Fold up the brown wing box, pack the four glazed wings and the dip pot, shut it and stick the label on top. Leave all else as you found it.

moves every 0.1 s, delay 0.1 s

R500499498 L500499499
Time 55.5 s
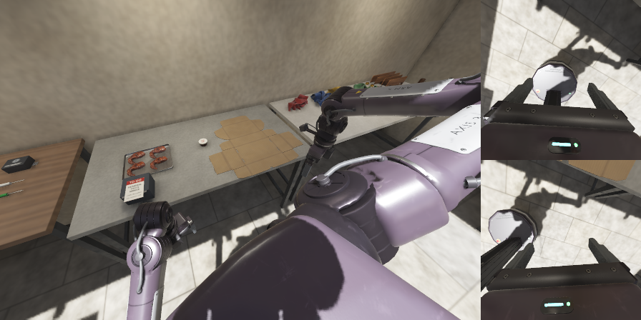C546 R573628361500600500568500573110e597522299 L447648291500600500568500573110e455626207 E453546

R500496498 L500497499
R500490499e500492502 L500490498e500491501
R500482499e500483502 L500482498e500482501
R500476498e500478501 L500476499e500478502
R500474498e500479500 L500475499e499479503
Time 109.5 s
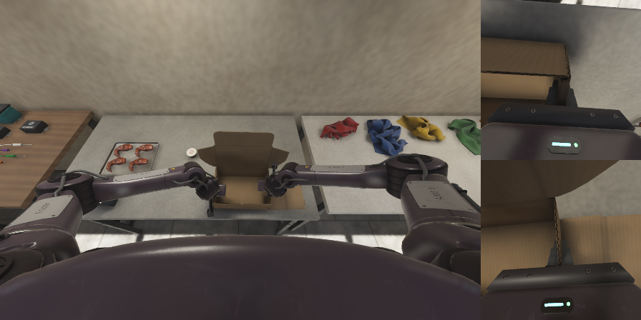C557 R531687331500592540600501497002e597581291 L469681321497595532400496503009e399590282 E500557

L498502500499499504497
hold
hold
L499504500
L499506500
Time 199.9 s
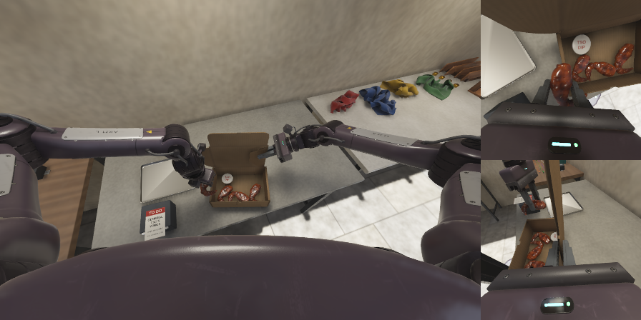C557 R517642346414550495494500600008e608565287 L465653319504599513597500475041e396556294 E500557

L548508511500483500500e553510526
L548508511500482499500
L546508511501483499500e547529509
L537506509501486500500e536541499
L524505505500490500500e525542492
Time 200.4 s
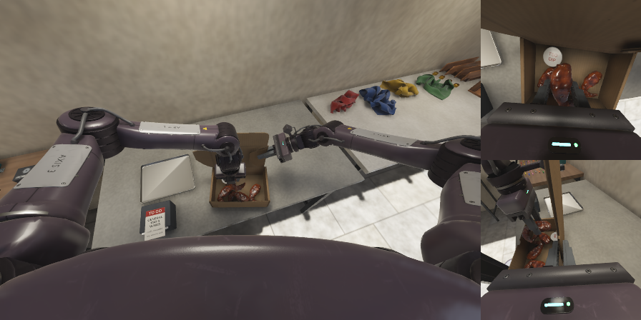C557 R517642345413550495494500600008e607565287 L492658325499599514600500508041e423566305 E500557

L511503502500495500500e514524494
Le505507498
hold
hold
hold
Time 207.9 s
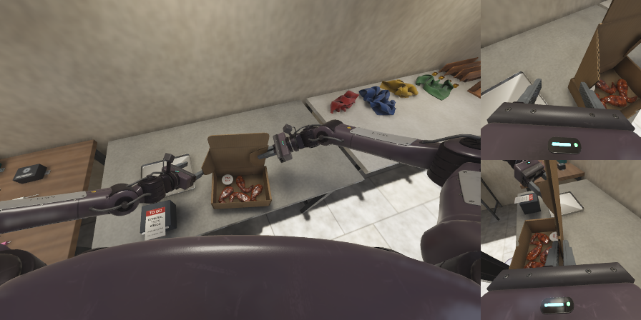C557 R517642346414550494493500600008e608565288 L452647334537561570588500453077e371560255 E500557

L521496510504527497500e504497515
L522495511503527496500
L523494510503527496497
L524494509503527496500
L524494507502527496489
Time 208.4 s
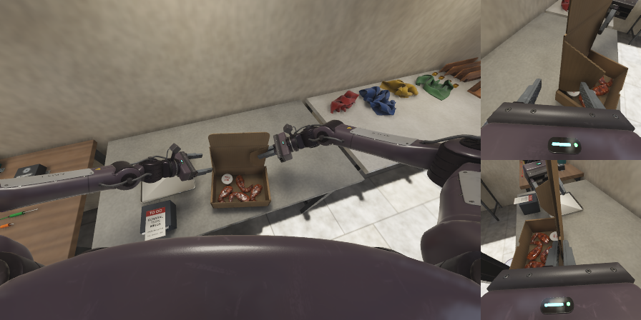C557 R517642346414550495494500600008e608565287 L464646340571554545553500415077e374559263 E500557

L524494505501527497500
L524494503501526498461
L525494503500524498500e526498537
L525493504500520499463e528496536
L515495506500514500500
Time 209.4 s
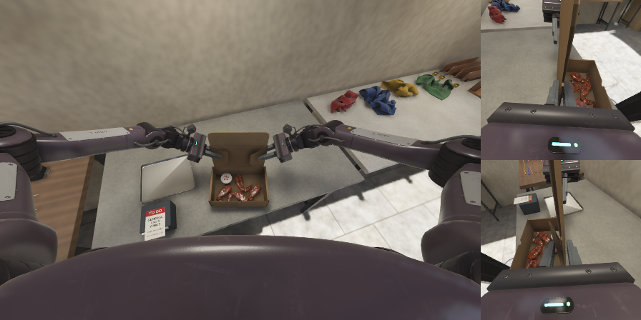C557 R517641345414550495494500600030e608565287 L479642345587550496496500400008e390558288 E500557

R542492499501503495500
R547488497502503493506
R536475498506504488500
R520461500511505484511
R506453501515504481500
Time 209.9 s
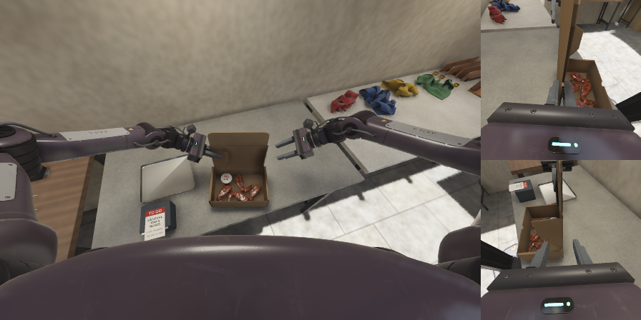C557 R537632345423563505501493600048e617556277 L478642345587550496496500400008e390558288 E500557

R499451501516504480512
R497449503516504480500e503476494
R495451504516504480500e497476503
R483460507516506481500
R469471509514507482500
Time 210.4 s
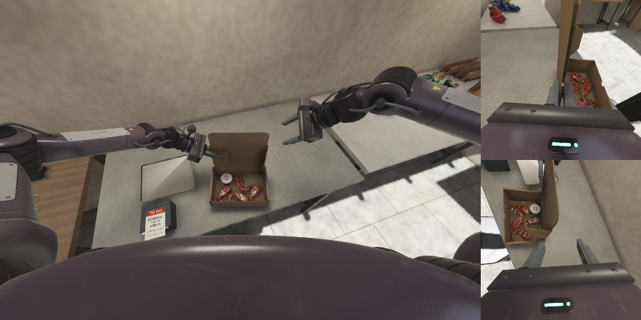C557 R536606348452581533501463593064e622543270 L478642345587550497496500400008e390558288 E500557

R459485512512507485500
R452495513510507487503
R451500513509508488500e440480553
R451499513509508489500e431481547
R451499511509507489500e423485540
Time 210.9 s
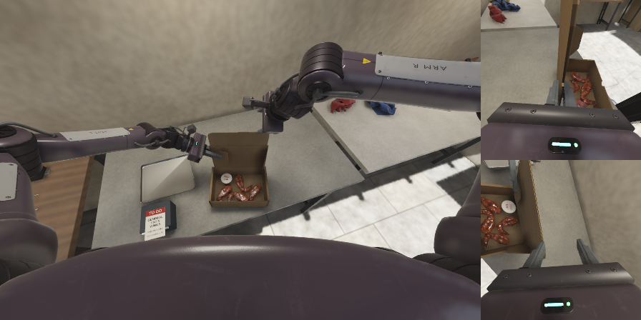C557 R513601355480581555501444583064e600532293 L478642345586550497496500400008e390558288 E500557

R452500510509507489500e421488530
R460502508507506492500e430490518
R472502505505504495500e448490507
R486502502503502498500e471494502
hold
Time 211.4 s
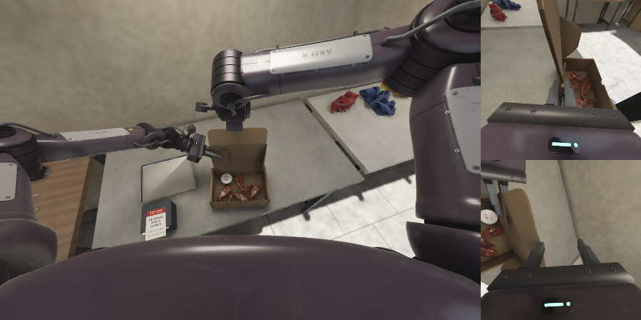C557 R493600360500574567498433574066e564524306 L478643345586550497497499400008e391558288 E500557

hold
hold
R499499499
R498495498e497494498
R498493502e496490496
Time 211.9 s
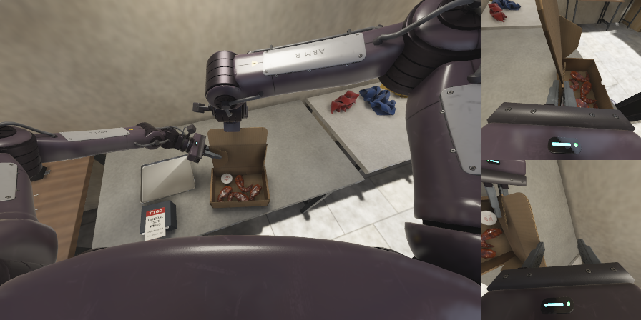C557 R492600360500574567499433574067e561523306 L478642345586550497497499400008e390558288 E500557

R500493506e497492497
R500499507e498499500
R499508507500498500500e498504502
R497514505500497500500e498510504
R497514502e498510504
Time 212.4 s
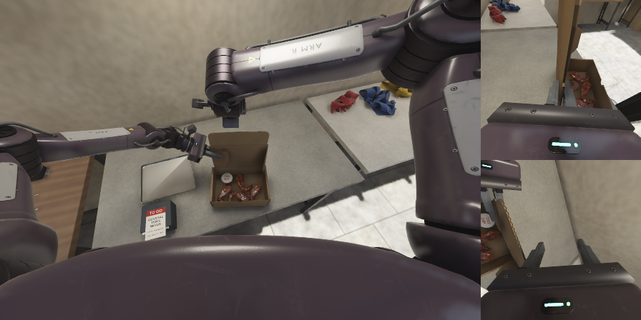C557 R491600364499574567498433574067e559520305 L479642345586550496496500400008e391558288 E500557

R498511500500498500500
R499507499
R500504499
hold
hold
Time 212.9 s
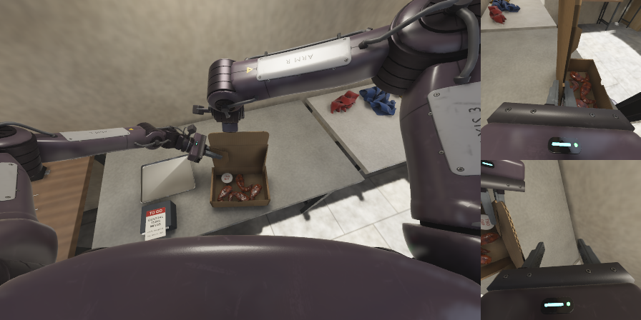C557 R489605365497574567496433574067e558523306 L479642345587550497496500400008e391558288 E500557

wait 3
R502498498
hold
R502499498
hold
hold
R502498492
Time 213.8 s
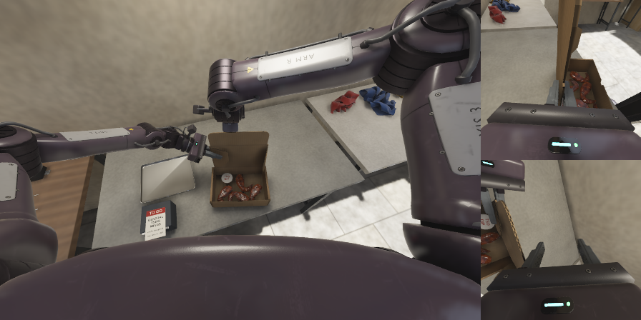C557 R490605364497574567496433574067e559523306 L479642345587550496496500400008e391558288 E500557

R503497484
R503496477
R503498472
R503503469e499498499
R502509469499500500500e494494498
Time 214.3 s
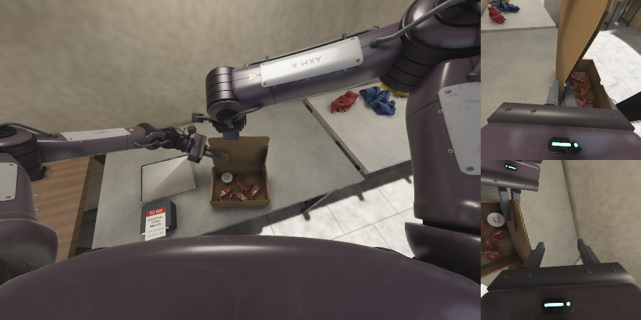C557 R491604354497574567496433574066e560522306 L479642345587550496495501400008e391558288 E500557

R502515473495499500500e493492497
R502519477490500500500e497499500
R502520485485500499500
R502520491482499499500
R502520495481500499500
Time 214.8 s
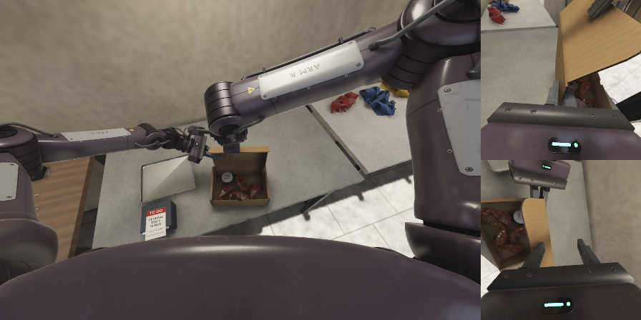C557 R491612344497584554496446584066e558520306 L479643345586550496495501400008e391558288 E500557

R502521496481500499500
R501522496482500499500
R501522496482500499500
R502523495482499499500
R502522493483500499490 L499497500499499500540
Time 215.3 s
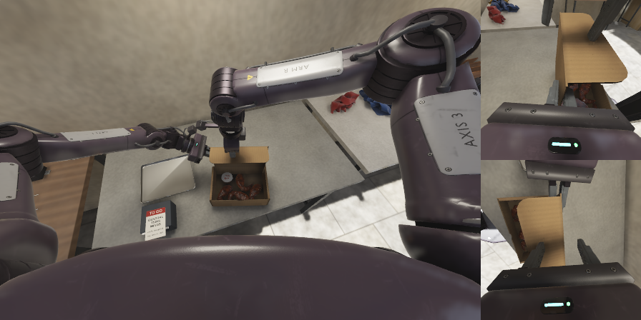C557 R491623342499597522495478597066e559528308 L479643345586550496495501400008e391558288 E500557

R502517491488500499500 L497496500499497500540
R502512491494500500500 L492496500499495500540
R502506493498500500500e498501500 L482494498500495501540
Re497500500 L472494496500497502536
L461494495499497504500
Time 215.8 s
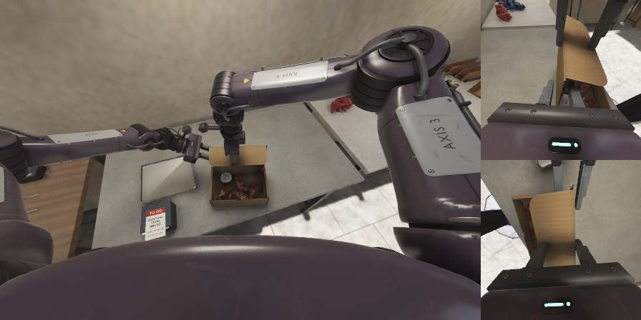C557 R491630339500600507495493600056e556533309 L473641345586551501501501400035e387557285 E500557

R502501501 L455497498499497506496
L465513505500500509500
L479532513500503511476
L492544519500505512500
L501547520500505512490
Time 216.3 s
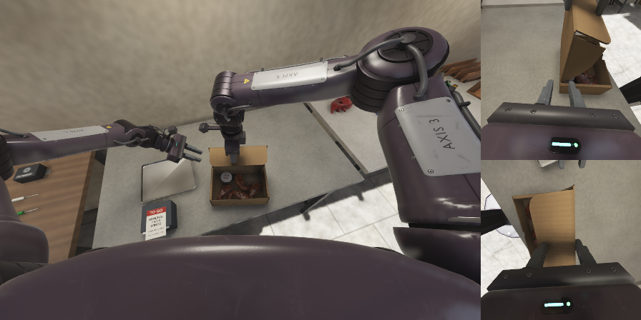C557 R492630339500600507495493600056e557533310 L455649348577564501501500400025e386554283 E500557

L514544515500504510500
L525539507500503507500
L533530499
L535520494
L525510492
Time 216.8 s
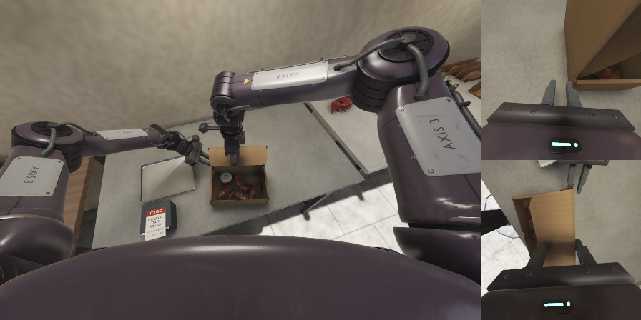C557 R491630339500600507495493600056e556533309 L466670353569573496494500400020e403565296 E500557

L513502493
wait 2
L503501496
hold
R501501499
R501504493504499501500
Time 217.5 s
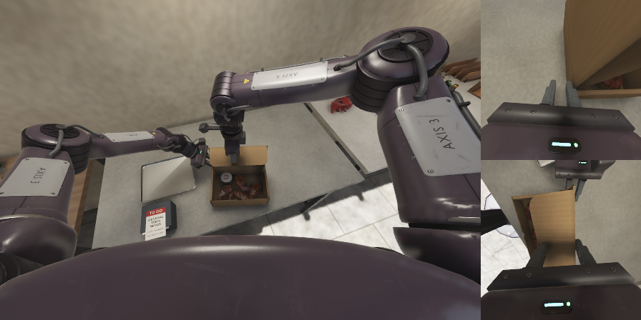C557 R492630339500600507495493600056e556533310 L470672352568573497495500400019e405567297 E500557

R501507485508499501500
R501510478512500501500 L503500496
R502514474513500501500
R502518474513500501500
R502521475512500501500e491509502
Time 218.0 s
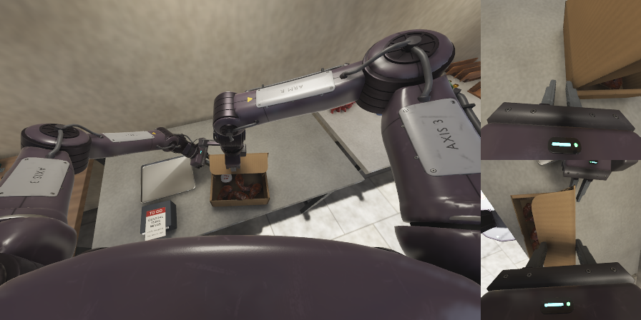C557 R492634331499598522494478597056e559534310 L470672352568573496495500400019e404567297 E500557

R502524477511500501500e485511502
R502526479510500500500
R502528481509500500500
R502529484508500500500
R502531487507500500500
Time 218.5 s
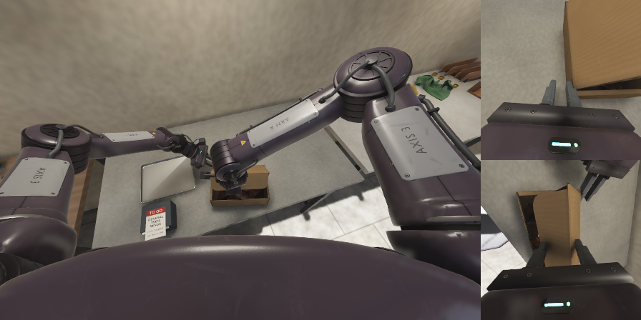C557 R492647319498591541495459591057e551541311 L470672352568573497495500400019e405567297 E500557

R502531490505500500508
R502525489498500500500e494516499
R502518487490500500514e506507501
R502512486485500500500e514503502
R502510487482500499500e515504501
